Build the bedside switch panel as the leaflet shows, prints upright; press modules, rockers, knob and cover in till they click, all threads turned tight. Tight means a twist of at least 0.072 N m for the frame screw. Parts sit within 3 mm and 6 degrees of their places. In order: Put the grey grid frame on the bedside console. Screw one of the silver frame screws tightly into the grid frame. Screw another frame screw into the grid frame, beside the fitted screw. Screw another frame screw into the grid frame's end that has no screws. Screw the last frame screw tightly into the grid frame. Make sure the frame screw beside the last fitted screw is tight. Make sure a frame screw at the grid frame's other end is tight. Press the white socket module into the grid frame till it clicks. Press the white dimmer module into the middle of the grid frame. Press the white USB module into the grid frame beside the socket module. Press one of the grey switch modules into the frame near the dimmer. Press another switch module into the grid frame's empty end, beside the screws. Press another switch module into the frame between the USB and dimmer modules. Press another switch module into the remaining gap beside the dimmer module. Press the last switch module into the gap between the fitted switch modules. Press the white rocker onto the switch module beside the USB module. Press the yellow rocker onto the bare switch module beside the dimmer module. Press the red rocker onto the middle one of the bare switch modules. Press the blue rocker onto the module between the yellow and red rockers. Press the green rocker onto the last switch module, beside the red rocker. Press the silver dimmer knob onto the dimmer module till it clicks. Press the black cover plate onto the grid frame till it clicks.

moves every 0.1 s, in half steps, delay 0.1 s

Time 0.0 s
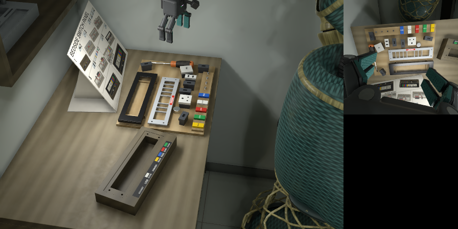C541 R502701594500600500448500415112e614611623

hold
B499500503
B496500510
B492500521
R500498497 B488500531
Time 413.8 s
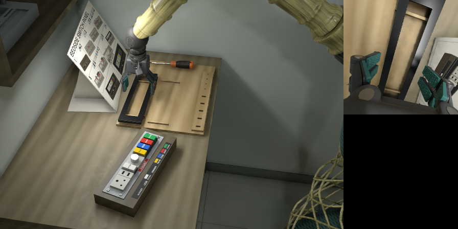C541 R467759587500600500402500519100e539611551

R501514498
R500516500
R500514500
R501510498
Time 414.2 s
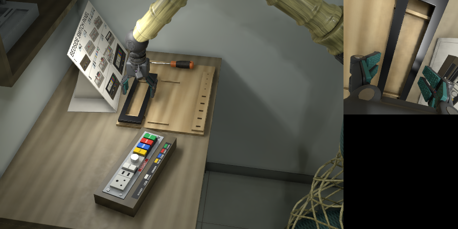C541 R467762587500600500402500519100e538613552

R501506498
R503504500
hold
hold
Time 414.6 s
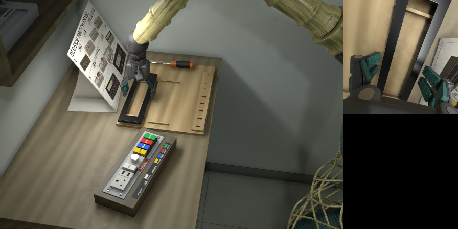C541 R468764587500600500402500519100e537614552

hold
R500498500500500500460
R500498500500500500460
R501500498500500500460
R501500498500500500490
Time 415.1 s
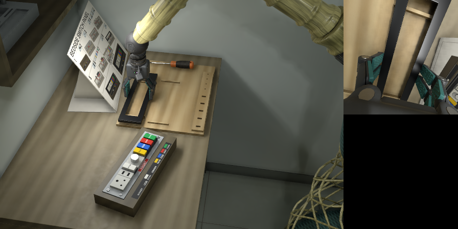C541 R467764587500600500402500519088e537614552

R501494498500500500490
R500486500500500500490
R500472500
R501456498
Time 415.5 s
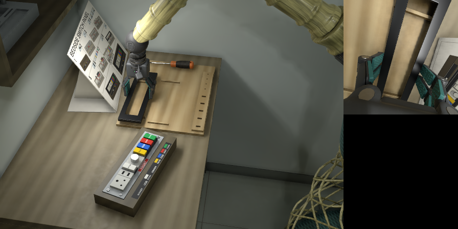C541 R467761588500600500402500519088e538612552

R501444488
R503438474501502498500
R502442453501504498500
R500452432500506500500
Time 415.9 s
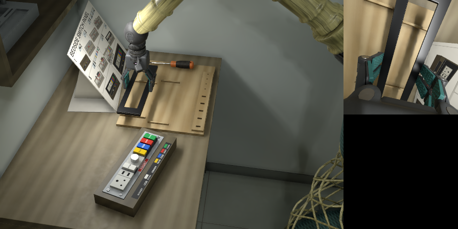C541 R467749582500600500402500520088e543604545

R502468413500506500500
R502484397498506499500
R503496390498508499500
R504500386500508500500
